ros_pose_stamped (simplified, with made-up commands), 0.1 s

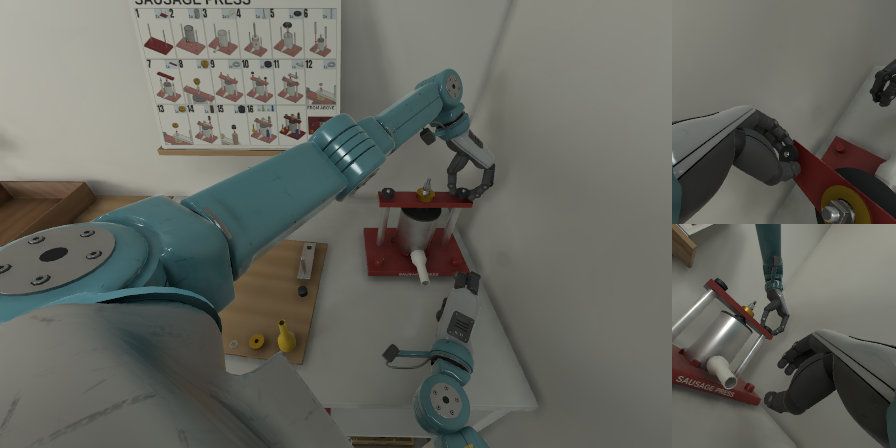R 497 129 84, 77 34 -54, 55 6 83, 40, tips 15 19 124, 21 74 125, 4 74 125. L 663 236 194, 0 0 -100, -48 88 0, 22, tips 15 -29 124, 24 -66 125, 6 -65 125. Base. Head 47 42. Camera 111 61 552, 50 54 -67, 74 -68 0
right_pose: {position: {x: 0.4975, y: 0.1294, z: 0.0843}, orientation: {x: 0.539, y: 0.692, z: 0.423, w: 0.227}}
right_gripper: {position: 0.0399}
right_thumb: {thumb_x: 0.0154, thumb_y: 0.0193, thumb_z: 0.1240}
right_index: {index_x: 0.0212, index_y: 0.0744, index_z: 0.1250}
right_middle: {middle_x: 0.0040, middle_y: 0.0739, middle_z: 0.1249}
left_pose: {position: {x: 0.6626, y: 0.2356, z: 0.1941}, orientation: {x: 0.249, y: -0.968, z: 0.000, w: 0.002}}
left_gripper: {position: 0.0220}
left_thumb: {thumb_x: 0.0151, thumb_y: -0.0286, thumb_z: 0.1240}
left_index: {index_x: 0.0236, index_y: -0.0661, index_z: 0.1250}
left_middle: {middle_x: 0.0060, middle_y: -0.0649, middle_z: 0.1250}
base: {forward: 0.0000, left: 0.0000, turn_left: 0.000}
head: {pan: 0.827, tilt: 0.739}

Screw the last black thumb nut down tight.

right_pose: {position: {x: 0.4972, y: 0.1293, z: 0.0844}, orientation: {x: 0.539, y: 0.692, z: 0.423, w: 0.227}}
right_gripper: {position: 0.0402}
right_thumb: {thumb_x: 0.0155, thumb_y: 0.0190, thumb_z: 0.1240}
right_middle: {middle_x: 0.0040, middle_y: 0.0741, middle_z: 0.1250}
left_pose: {position: {x: 0.6620, y: 0.2349, z: 0.1951}, orientation: {x: 0.241, y: -0.971, z: 0.000, w: 0.002}}
left_gripper: {position: 0.0218}
left_thumb: {thumb_x: 0.0151, thumb_y: -0.0276, thumb_z: 0.1240}
left_index: {index_x: 0.0236, index_y: -0.0671, index_z: 0.1250}
left_middle: {middle_x: 0.0060, middle_y: -0.0659, middle_z: 0.1250}
base: {forward: 0.0001, left: 0.0000, turn_left: 0.000}
